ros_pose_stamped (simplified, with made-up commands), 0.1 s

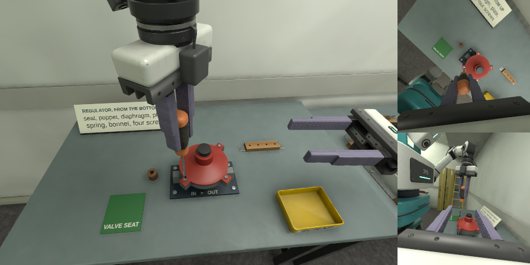R 375 -201 240, 0 100 0, 100 0 0, 71. L 365 33 257, 0 0 -100, 86 -52 0, 29. Base. Head 0 46. Camera 151 0 488, 70 0 -72, 0 -100 0
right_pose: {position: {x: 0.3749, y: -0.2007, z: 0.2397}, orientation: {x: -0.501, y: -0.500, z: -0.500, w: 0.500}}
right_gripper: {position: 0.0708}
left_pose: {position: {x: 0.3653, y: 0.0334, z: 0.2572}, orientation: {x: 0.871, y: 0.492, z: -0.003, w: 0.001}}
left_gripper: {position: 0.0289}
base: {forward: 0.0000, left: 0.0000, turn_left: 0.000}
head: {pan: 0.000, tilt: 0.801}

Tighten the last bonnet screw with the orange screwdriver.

right_pose: {position: {x: 0.3748, y: -0.2008, z: 0.2397}, orientation: {x: -0.500, y: -0.500, z: -0.500, w: 0.500}}
left_pose: {position: {x: 0.3653, y: 0.0334, z: 0.2552}, orientation: {x: 0.817, y: 0.576, z: -0.003, w: 0.001}}
left_gripper: {position: 0.0000}
head: {pan: -0.003, tilt: 0.800}
